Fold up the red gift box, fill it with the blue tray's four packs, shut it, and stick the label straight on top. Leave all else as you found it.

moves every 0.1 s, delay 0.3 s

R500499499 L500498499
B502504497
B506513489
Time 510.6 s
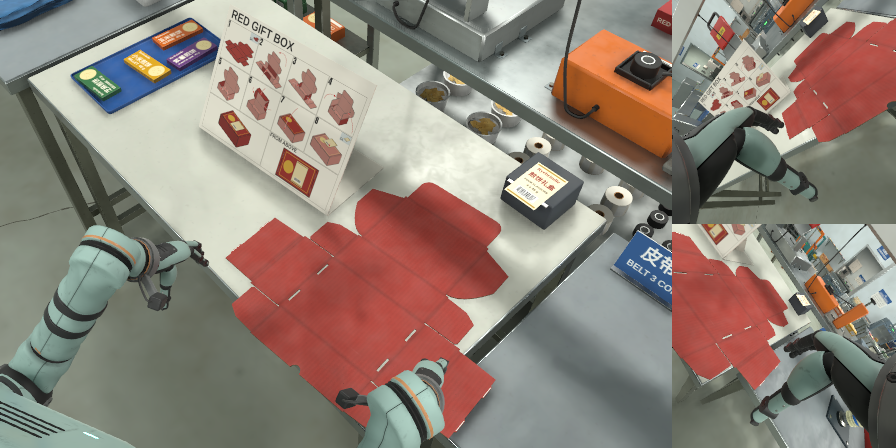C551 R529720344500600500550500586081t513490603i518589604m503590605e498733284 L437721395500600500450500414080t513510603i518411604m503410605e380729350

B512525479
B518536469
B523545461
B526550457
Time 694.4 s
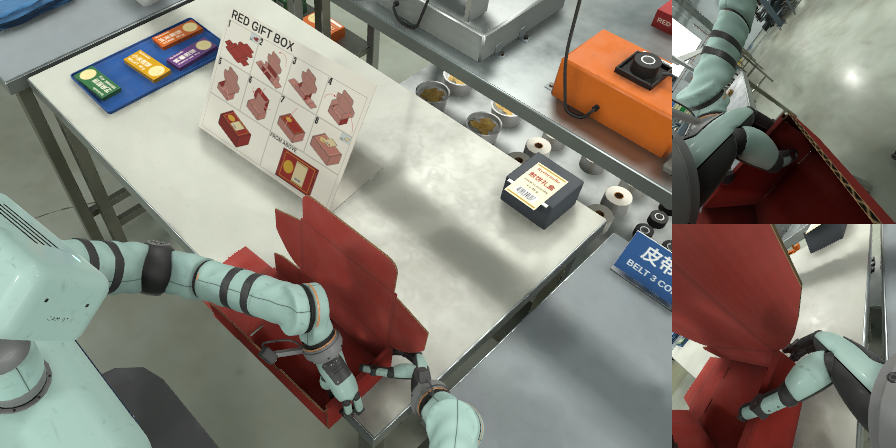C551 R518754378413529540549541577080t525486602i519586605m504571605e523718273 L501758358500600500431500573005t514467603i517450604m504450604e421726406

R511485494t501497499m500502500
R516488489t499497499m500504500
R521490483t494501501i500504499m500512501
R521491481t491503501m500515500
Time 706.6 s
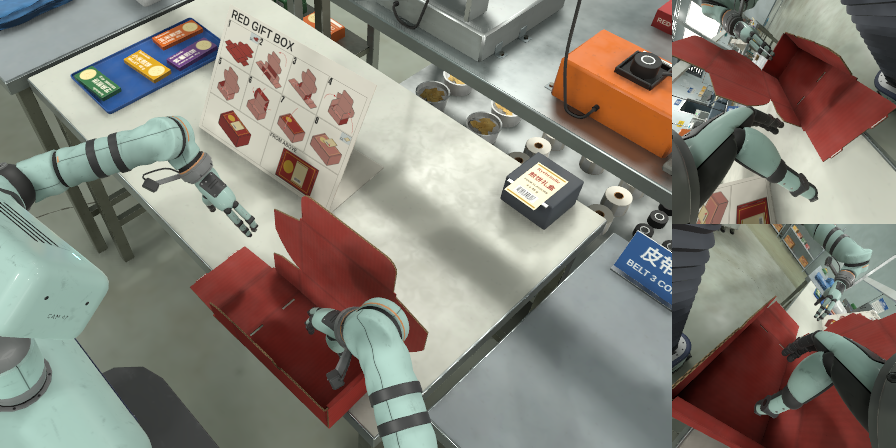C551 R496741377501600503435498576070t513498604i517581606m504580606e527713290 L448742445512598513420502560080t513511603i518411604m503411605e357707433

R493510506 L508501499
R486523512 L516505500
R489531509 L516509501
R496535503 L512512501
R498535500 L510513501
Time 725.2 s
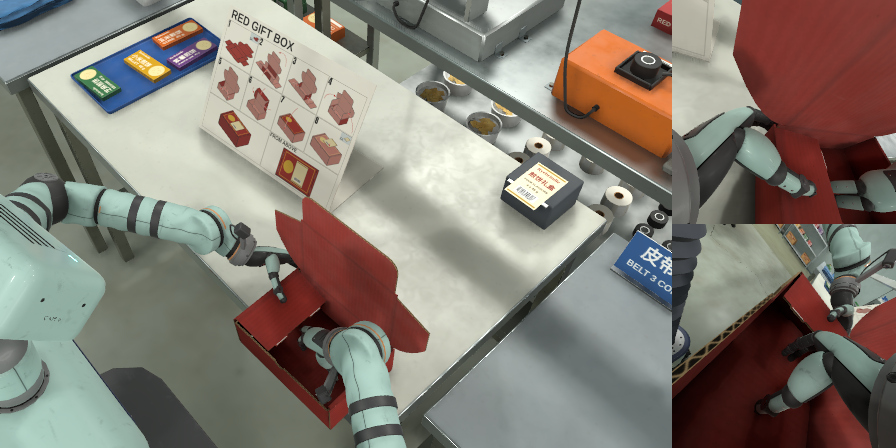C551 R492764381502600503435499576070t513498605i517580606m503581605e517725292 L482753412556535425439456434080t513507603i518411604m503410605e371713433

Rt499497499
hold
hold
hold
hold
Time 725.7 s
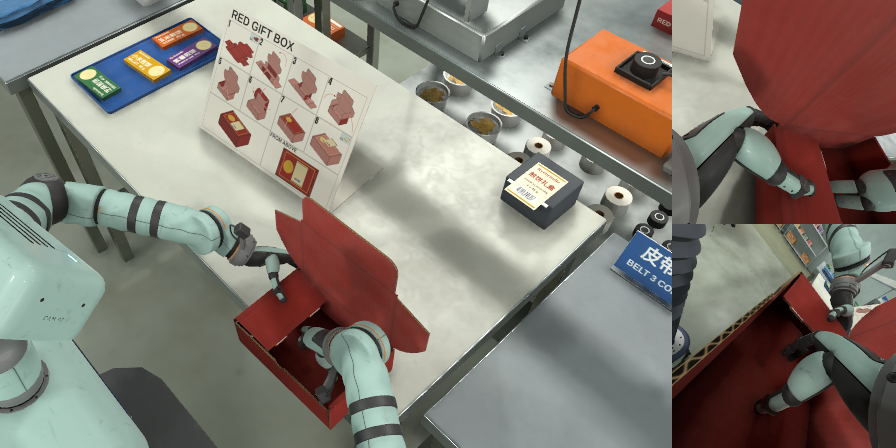C551 R492764381502600503435499576070t513498605i517580606m503581605e517725292 L482753412556535425439456434080t513507603i518411604m503410605e371713433

hold
hold
hold
Rm500498500
hold
Rt499497500
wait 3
Rm501497501
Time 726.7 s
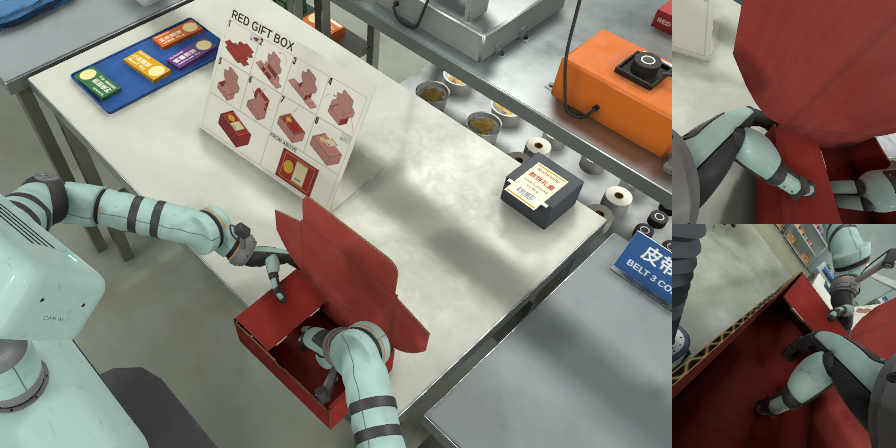C551 R492764381502600503435499576070t513498604i517580606m503581605e517725292 L482753412556535425439456434080t513507603i518411604m503410605e371713433

Ri501500500
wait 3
Rt499498499
hold
R503505495t499501500i499497500m500495501
R504490490t500508501i499496500m500496500
R505473486t501522500i499487501m500491500e510490489
R504461485t502535496i500478499m500488499
R501459487t502531494i500480498m500488499
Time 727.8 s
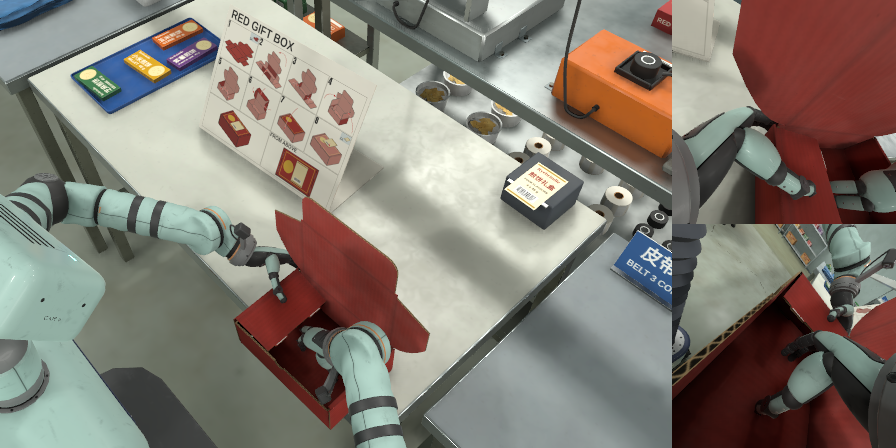C551 R492764381502600503435499576070t513498604i518580606m503581605e517725292 L482753412556535425439456434080t513507603i518411604m503410605e371713433

R493463495t499484500i500510499m500504500
R484469503499499501500
R487483505t499474502
hold
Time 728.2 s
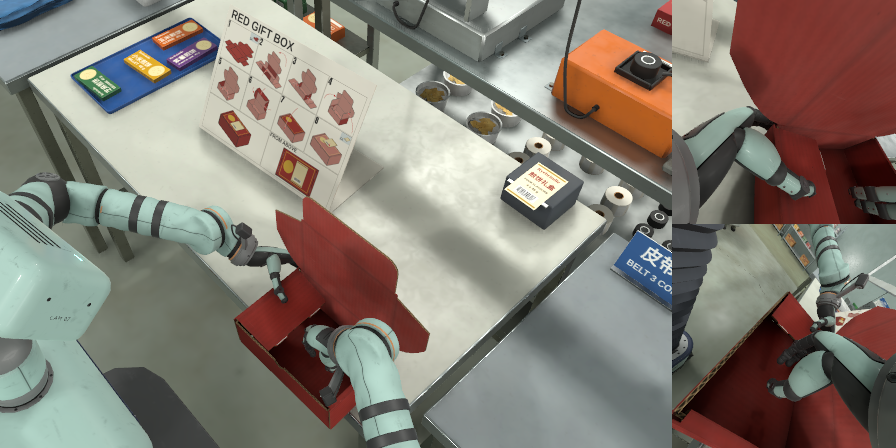C551 R494750375502600504435498576021t514529602i517559605m503568605e523719287 L482753412556535425439456434080t513507603i518411604m503410605e371713433

R499499500 Lt498498500
L500498499
R500499499
hold
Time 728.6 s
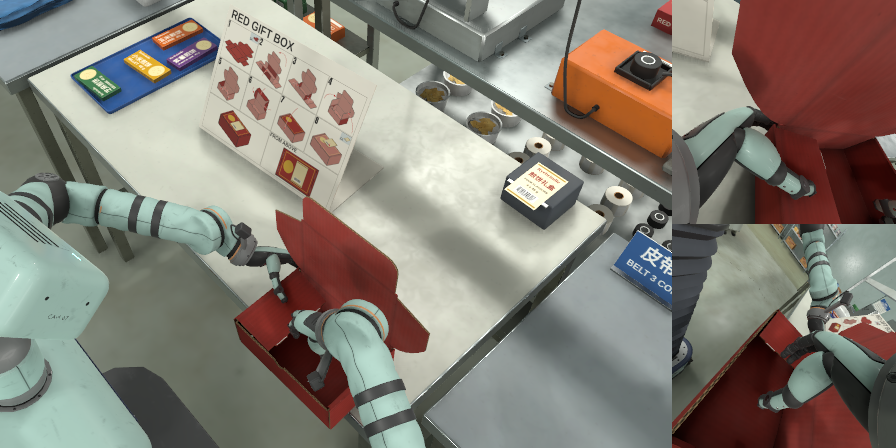C551 R489742377501600503434499575060t513503605i517576605m503576605e525715291 L482753412556535425439456434080t513507603i518411604m503410605e371713433

hold
Lt498498501
hold
hold
hold
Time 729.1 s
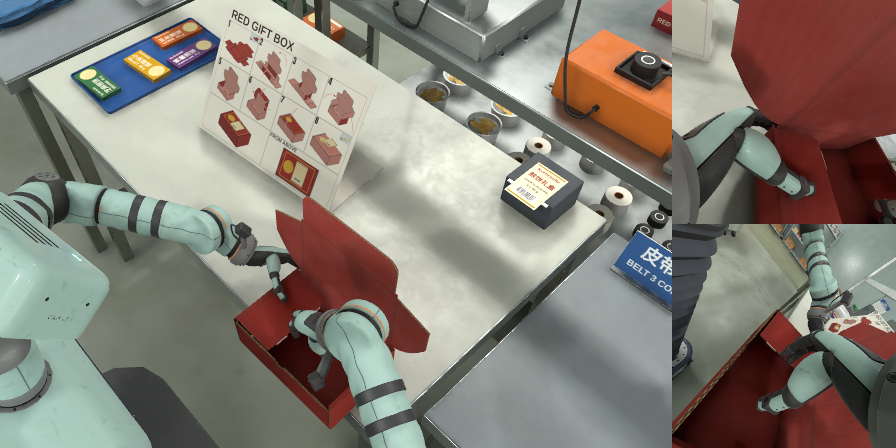C551 R489742377501600503434498575062t513502605i517576605m503576605e525715291 L482753412556535425439456434080t513507603i518411604m503410605e371713433

R489497506
R478495514499499500500
R474495517499498500500 Lt498498500
R474495518
R475495517499499500500
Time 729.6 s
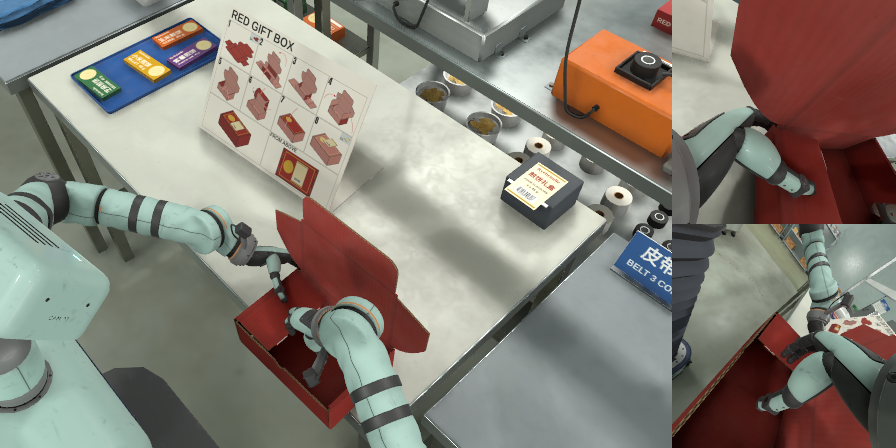C551 R486742379501600503434499575062t513502605i517576605m503576605e525715293 L482753412556535425439456434080t513507603i518411604m503410605e371713433

R475496517499498500500
R471498519e484503529
R469502521500499501500e480506529
R479513514
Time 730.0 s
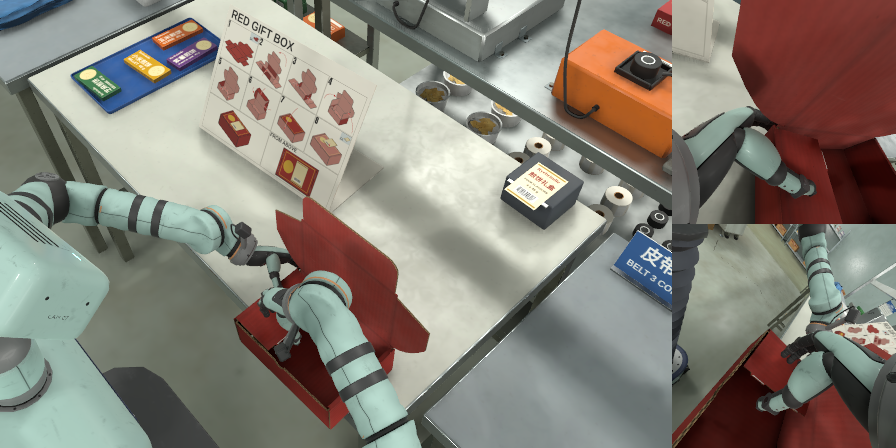C551 R475740387501600500432500574062t513502605i517577605m503576605e522714306 L482753412556535425439456434080t513507603i518411604m503410605e371713433

R491524505
R497528500 L500499498
R499527499 Lt497498500
R501524499
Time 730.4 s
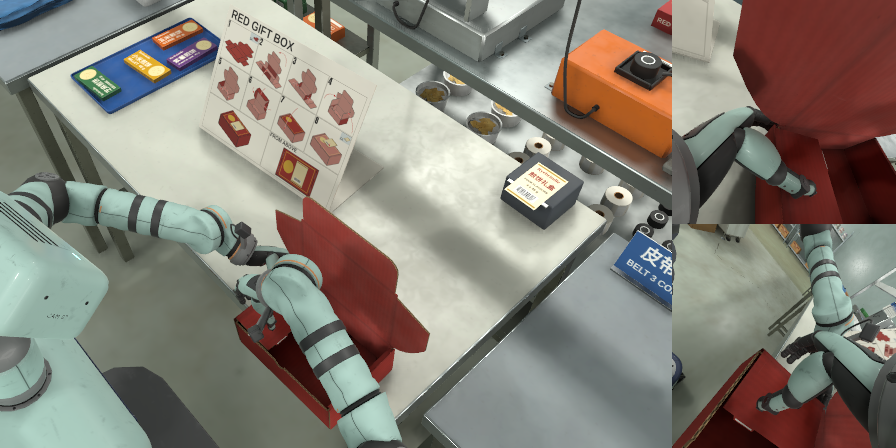C551 R465745395500600500431500573062t513502605i517577605m503576605e515716316 L482753412556535425439456434080t514507603i518411604m503410605e371713433

R501522498 Lt499499500
R500513498500500500500
Rt500501500
hold
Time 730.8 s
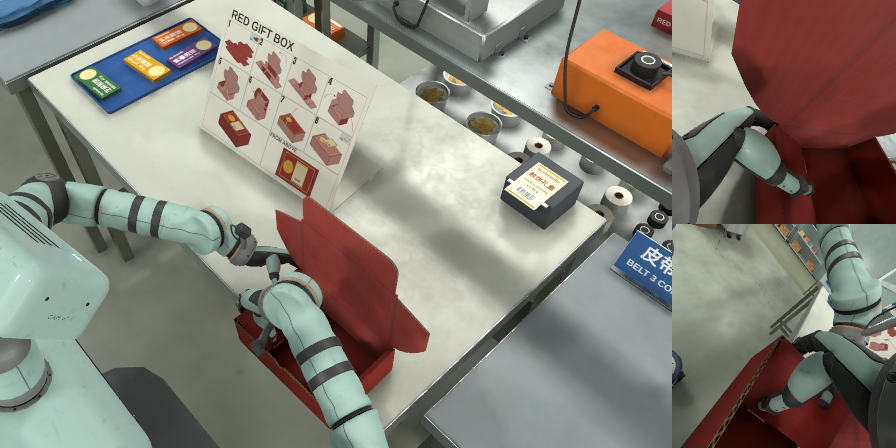C551 R464756395500600500431500573062t513501605i517577605m503576605e511722314 L482753412556535425439456434080t512505603i518411604m503410605e371713433

R500499499 Lt500500501
Rt500502500
Lt501500500
hold
Rt500501500i500495500m500495500
R499499500
R498499501500499500500i500495500m500495500
R498499501t500501500i500495500m500495500
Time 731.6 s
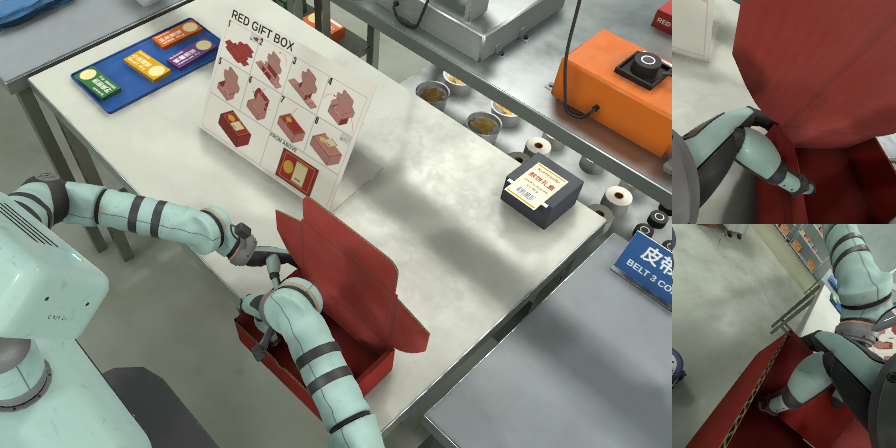C551 R464759394500600500431500573062t513501604i517576605m503576605e510724313 L482753412556535425439456434080t513506604i518411604m503410605e371713433

R498499500i500495500m500495500 L499498499t500503500
R498499500i500495500m500495500 Lt500504500
R498499500i500495500m500495500 Lt500504500
R498498500i500495500m500501500 L500498498
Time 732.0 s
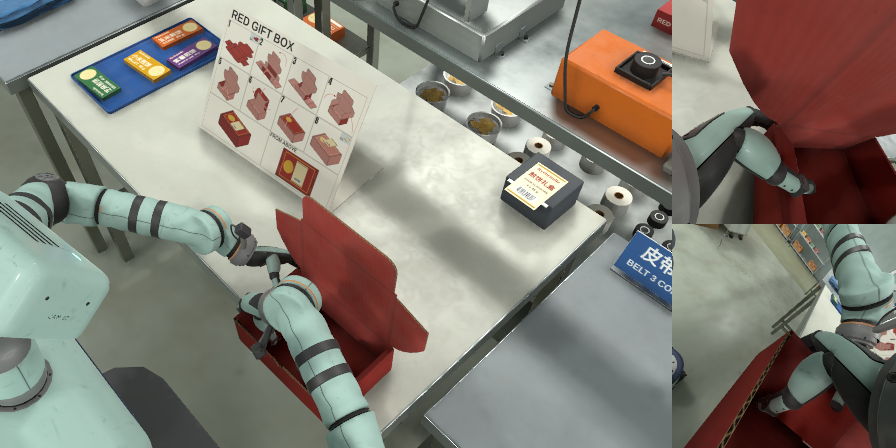C551 R464759395500600499431501572056t512501604i517569605m503569605e510723314 L482753412556535425439456434080t513506603i518411604m503410605e371713433

R498498500501499500500t501508501i500498500m500499500 Lt500501500
R498499500t501522500i500490499m500494499 L499498498
R498499500t502535496i500481496m500489498
R498498500t502535493i500478494m500488497 L499498499
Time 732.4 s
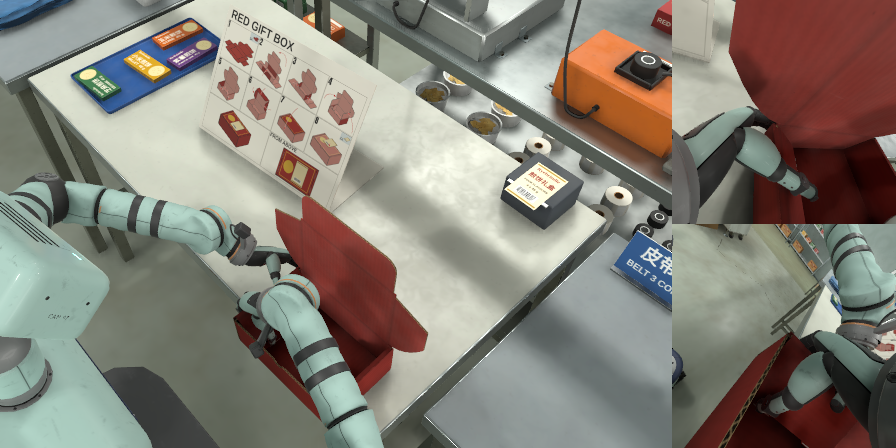C551 R463759396501600500430501572054t512500604i517565605m503567605e510723314 L482753412556535425439456434080t513510603i518411604m503410605e371713433

R498498501t502526492i500479493m500490497
R498498501500499500500t502523490i499475490m501486496 L500498499
Rt502523491
R499499500t502526490m500488497
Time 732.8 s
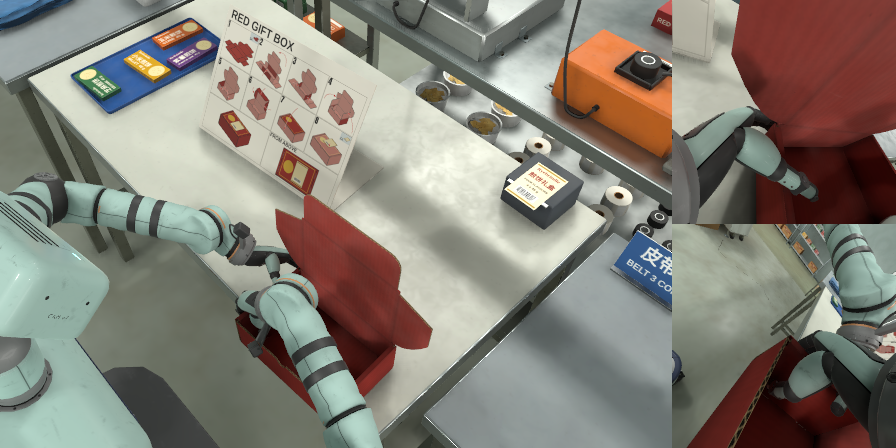C551 R462759396501600500430500571020t513524603i518555604m503557604e509723315 L482753412556535425439456434080t513511603i518411604m503410605e370713433

R498499500t502528489i499479491 L499498498
R498498500t503529488m500491497
R498498500
L500498499
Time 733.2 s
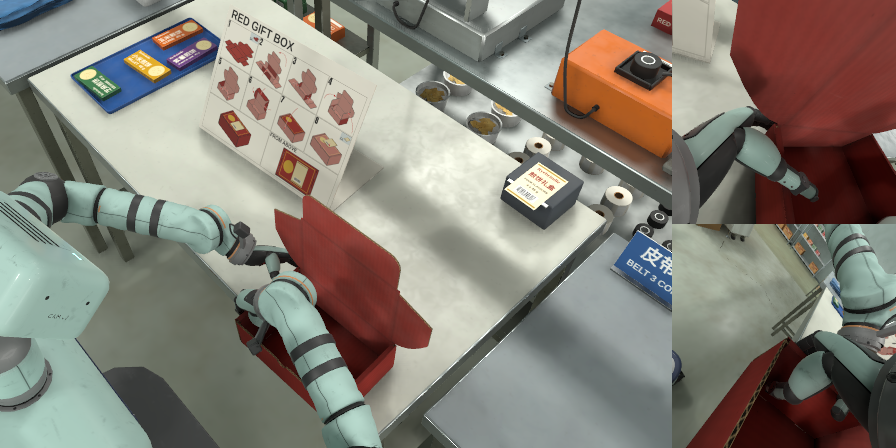C551 R462759397501600500429501571019t513521604i518551604m503552604e509723316 L482752412556535425439456434080t513511603i518411604m503410605e370713433

R498498500500499500500
R498498500 L499498499
R498498500
R498498500t504529488i503477490m501489496 L499498498t499500500
